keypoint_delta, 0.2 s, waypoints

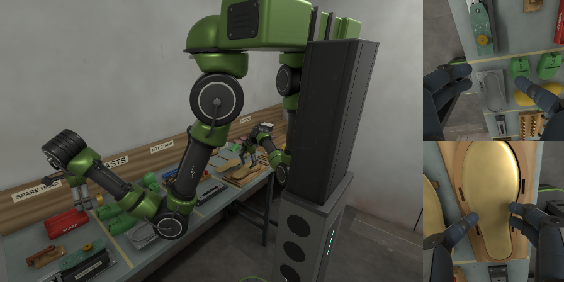R 214 623 1153, 0 100 0, 70 0 -72, 43, tips 0 -30 146, 12 29 147, -12 29 147. L -420 435 559, 0 100 1, -53 0 85, 56, tips 0 37 135, 12 -36 136, -12 -36 136. Base. Camera 1504, -1 37 93, 100 2 0

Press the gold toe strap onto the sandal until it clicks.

R507469531506500494495500506t500505500i500495500m500495500 L500499500499501503502500495t500500500i500500500m500500500 B500500500
